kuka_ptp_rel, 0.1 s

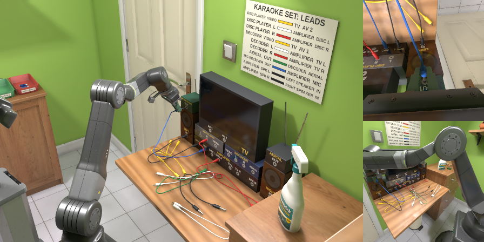R joints -24 48 47 -19 63 44, 777 179 1005, 45 -12 -88, 25 97 0, 12. Torso joints 365. Base. Camera -393 -850 1822, 66 57 -49, 65 -76 -1

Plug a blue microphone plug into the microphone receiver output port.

PTP_REL {A1 0.15, A2 0.44, A3 -0.91, A4 0.13, A5 0.40, A6 -0.32}
GRIP(0.0)
